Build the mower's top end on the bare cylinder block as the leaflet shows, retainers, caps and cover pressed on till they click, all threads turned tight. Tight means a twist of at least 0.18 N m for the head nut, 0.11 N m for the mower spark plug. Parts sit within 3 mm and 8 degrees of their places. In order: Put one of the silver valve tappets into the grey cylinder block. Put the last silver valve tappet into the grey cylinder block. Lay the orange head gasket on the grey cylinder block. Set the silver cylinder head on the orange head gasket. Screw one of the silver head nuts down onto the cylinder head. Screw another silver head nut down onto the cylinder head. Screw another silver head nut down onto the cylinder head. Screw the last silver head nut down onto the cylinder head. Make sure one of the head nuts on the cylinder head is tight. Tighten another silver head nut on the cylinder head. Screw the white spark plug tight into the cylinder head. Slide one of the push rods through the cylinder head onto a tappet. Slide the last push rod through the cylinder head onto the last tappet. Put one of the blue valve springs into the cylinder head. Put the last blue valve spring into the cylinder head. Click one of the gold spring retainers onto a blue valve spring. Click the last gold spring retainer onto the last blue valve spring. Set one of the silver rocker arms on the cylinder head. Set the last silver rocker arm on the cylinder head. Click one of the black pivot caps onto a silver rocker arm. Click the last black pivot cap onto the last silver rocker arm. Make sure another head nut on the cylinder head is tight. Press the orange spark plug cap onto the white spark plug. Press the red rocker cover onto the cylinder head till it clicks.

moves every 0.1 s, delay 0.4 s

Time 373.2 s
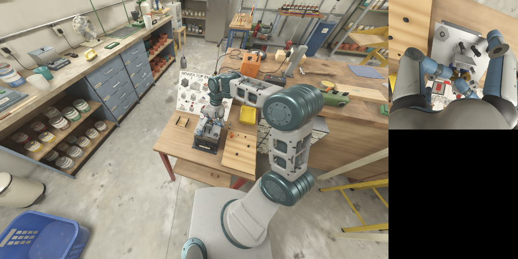C553 R521644369500600500432500573013t500485627i597500656m500516627r403500656e556557309

hold
hold
Rm500502501
hold
hold
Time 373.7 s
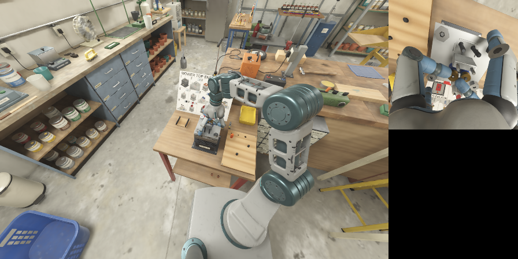C553 R521644369500600500432500573018t500482627i597500656m500518627r403500656e556557310

Rt500504501i527500482m500496502r473500482
Rm500496501
R500501501t500505501m500496501
Rt500505500m500495500
Rt500500499m500500501
R500501500t500501498i499500501m500498498r501500501
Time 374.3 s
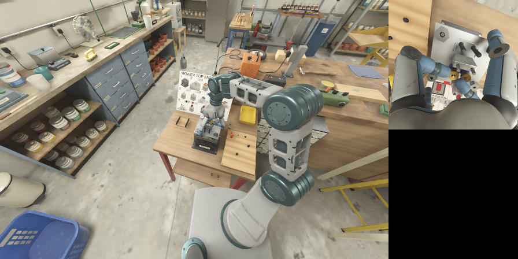C553 R521644369500600500432500573019t500481627i602500653m500519627r398500653e556557309

Rt500501497i494500505m500497496r506500505
Rm500497497
Rt500502499i493500505r507500505
Ri493500505m500496498r507500505
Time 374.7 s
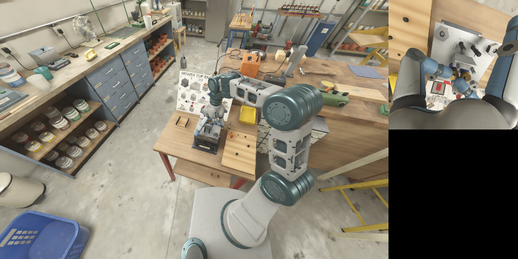C553 R521644369500600500432500573012t500485628i624500638m500516628r376500638e556557310

Ri493500505r507500505
Ri493500505r507500505
Ri493500505m500496497r507500505
R500502500t500504497i494500504m500494495r506500504
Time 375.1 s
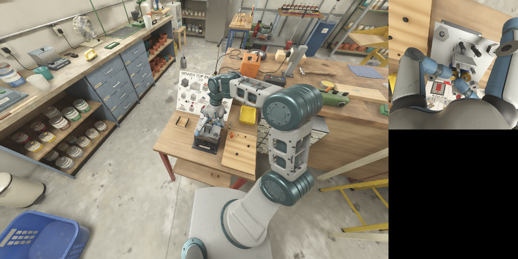C553 R521645369500600500432500573012t500485627i618500643m500516627r382500643e556557310

R500505500i497500502r503500502
R500507500i501500500m500493494r499500500
R500510500t500505497i503500498r497500498
R500511500
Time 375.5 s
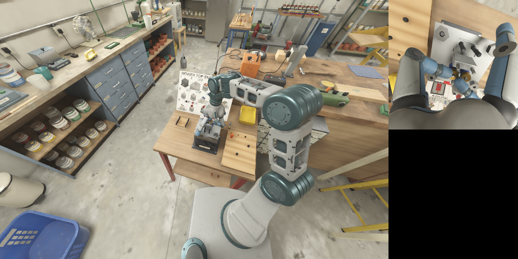C553 R521644369500600500432500573012t500485627i610500649m500516627r390500649e556557310

R500512500t500506497m500492495
R500512500m500491495
hold
Rt500506497i499500501m500490496r501500501
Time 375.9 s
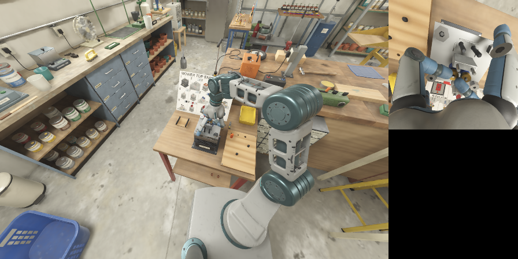C553 R521645370500600501432499573012t500485626i609500650m500516625r392500650e556557310

hold
Rt500507496i498500501m500489495r502500501
hold
Ri498500501m500489494r502500501
R500512500t500508495m500488493
R500513500
R500515500i501500500m500487493r499500500
R500516500t500509495
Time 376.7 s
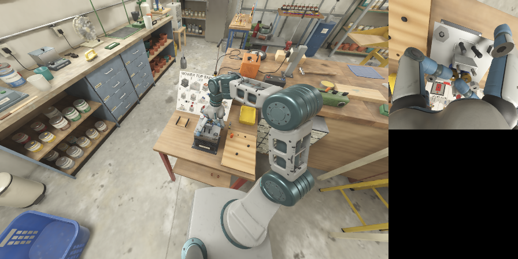C553 R521645370499600501432499573012t500485625i608500650m500516624r393500650e556557310

Rm500487492
hold
Rt500509495i499500500m500486492r501500500
hold
Rt500510495i498500501m500485491r501500501
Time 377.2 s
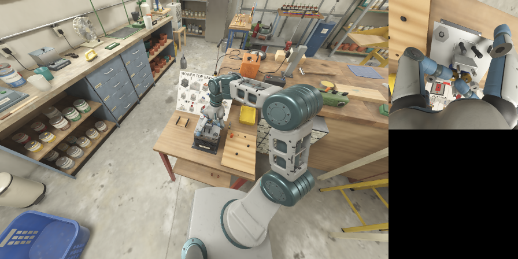C553 R521646370499600501432498573012t500485624i608500650m500516623r392500650e556557311

hold
Rt500510494i498500501m500484490r502500501
R500512500t500505497i499500500m500492495r501500500
R500504500t500500499i501500499m500500499r500500499
R500500500t500498500m500502500
Rt500496500m500504500
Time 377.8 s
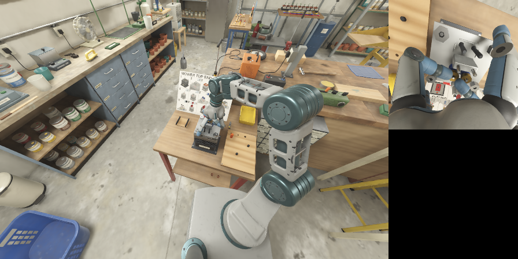C553 R521646370499600501432498573012t500485624i606500651m500516623r393500651e556557311

Rr499500500
hold
Rt500499500m500503501
hold
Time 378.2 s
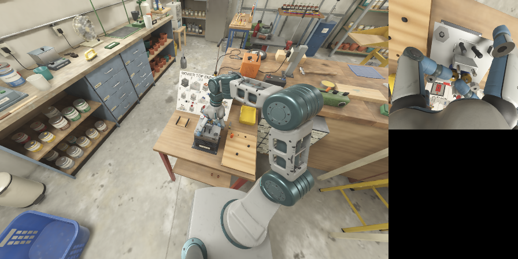C553 R521645369500600500432500573014t500484624i607500651m500517622r393500651e556557310

Rm500502502
R500495500m500502502
R500486500
R500477500t500498501i506500497m500500502r495500496
R500470500t500497501i511500493m500501502r489500492
R500470501t500497502i513500491m500501502r487500491
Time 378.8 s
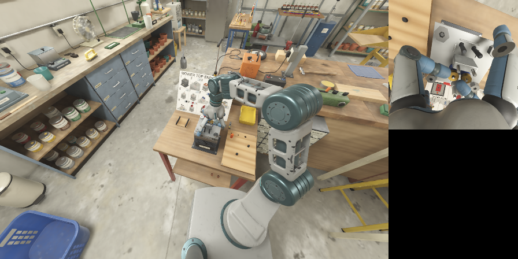C553 R521645369500600500432500573021t500481625i607500650m500520622r392500651e556557310

R500476500t500498502i510500492m500501502r490500492
R500485500i507500494m500501502r493500494
R500493500t500499501i504500496
hold
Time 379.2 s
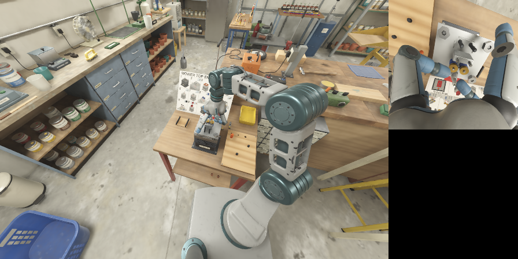C553 R521636369500600500432500573024t500479625i612500648m500522625r388500648e557555308

hold
Ri501500499r499500499
Rt500498504i499500500m500503504r501500500
Rt500485519i492500506m500516519r508500506
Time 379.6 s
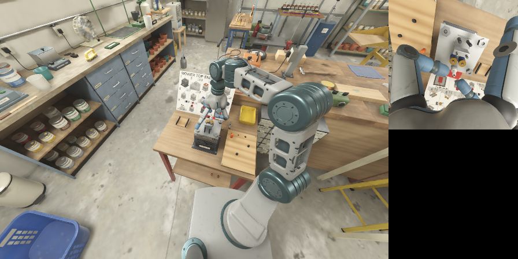C553 R521629369500600500432500573027t500477627i622500640m500523627r377500639e557554307

Rt500463529i481500513m500542531r518500513
Rt500442525i475500516m500557526r525500516
Rt500450511i477500513m500551513r523500513
Rt500470501m500535501
Rt500486498
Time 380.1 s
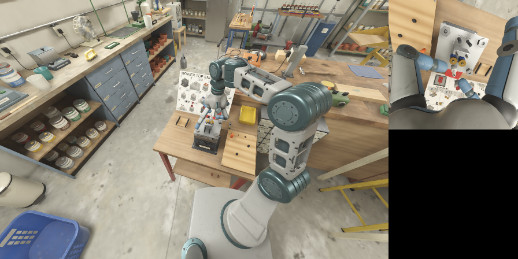C553 R521629369500600500432500573044t500468640i619500642m500531639r381500642e557554307

hold
hold
R501495500t500504500i494500501m500496500r506500501
R502490501500501500500t500511500i489500501m500490500r511500501
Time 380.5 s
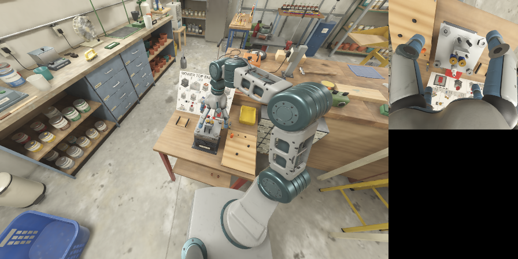C553 R521629369500600500432500573159t500411658i595500657m500589659r405500657e557554307

R506487505500502500500t500502501i495500502m500496502r505500502
R511488510500502500500t500502499i498500499m500498499r503500499
R519494516500502500500t500509499i491500499m500491499r509500499
R524502520500503500500t500503500i497500500m500497500r503500500
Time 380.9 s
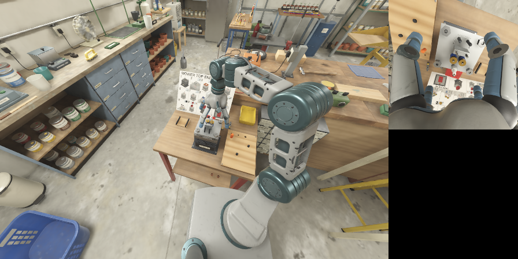C553 R522628369500600500432500573160t500410658i590500658m500591658r409500658e557554307

R527509522500503500500t500501499i498500499m500499499r502500499e507510514
R528514523500503500500t500510499i490500499m500491499r510500499
R528518522500504500500t500511499i490500499m500491499r510500499
R527520522500505500500t500512500i489500500m500490500r511500500
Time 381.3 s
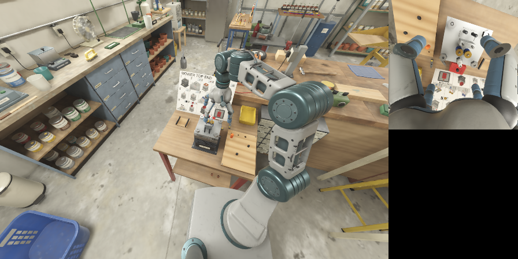C553 R528624374500600500434500575145t500419658i582500658m500582658r418500658e558554308

R526522521501505500500t500513500i488500500m500489500r512500500
R525524520501504500500t500513500i488500500m500489500r512500500
R524525519501504499500t500512500i488500500m500489500r512500500
R522526519500504499500t500512500i488500500m500489500r512500500
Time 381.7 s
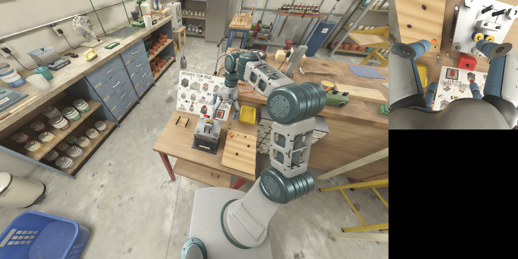C553 R539630384500600499438500579129t500427657i573500657m500575658r427500657e561558315

R521528518500504500500t500510500i488500500m500489500r512500500
R520530516501505500500t500509500i488500500m500489500r512500500
R518532515501505500500t500505500i489500500m500488500r511500500
R516533513501504500500t500510500i491500500m500488500r509500500
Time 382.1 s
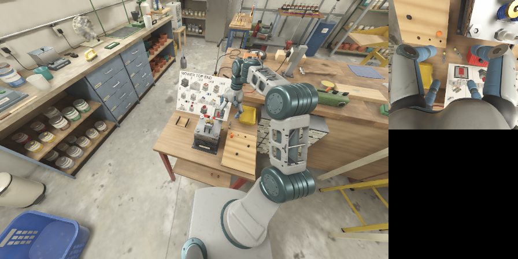C553 R550641392500600500444500583102t500442657i560500658m500563658r440500657e564563322

R514535512501503500500t500510500i495500500m500487500r505500500
R511535509500503500500t500509500i490500500m500487500r510500500
R507534506500503500500t500501500i497500500m500498500r503500500
R504532504501503500500t500504499i492500498m500494498r508500498e503517508
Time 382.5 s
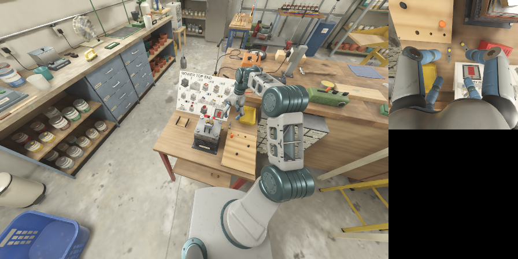C553 R559654399500600499449500586078t500453657i547500658m500550658r454500658e566569330

R503527501t500505500i495500500m500494500r505500500
R502522500501502500500t500504500i497500500m500497500r503500500
R500517500t500502500i495500499m500494499r505500499
R500511500t500504500i496500500m500496500r504500500
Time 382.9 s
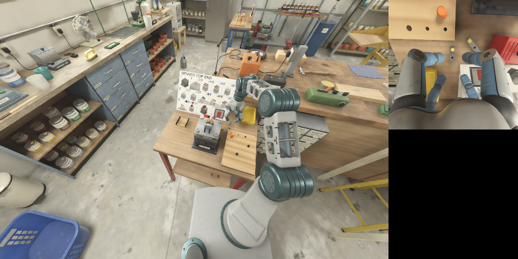C553 R563669403500600499453500588059t500461657i539500658m500539658r461500658e568576336

R500505500i496500500m500495500
Rt500504501i497500501m500496501r503500501
Rt500504500i496500500m500496500r504500500
Ri496500500r504500500
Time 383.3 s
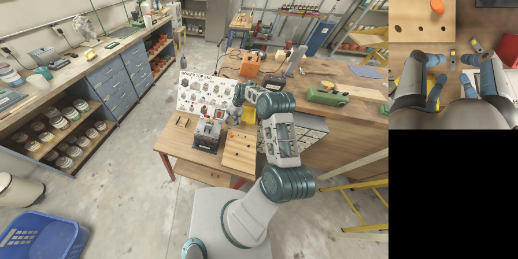C553 R563678403500600500455500589048t500466657i534500657m500533657r466500657e568581338

R500501500t500504499i495500499m500495499r505500499
R500506500t500501500i499500500m500498500r501500500
R500512500t500505499i494500498m500493498r506500498
R500515500t500501500i499500500m500499500r501500500
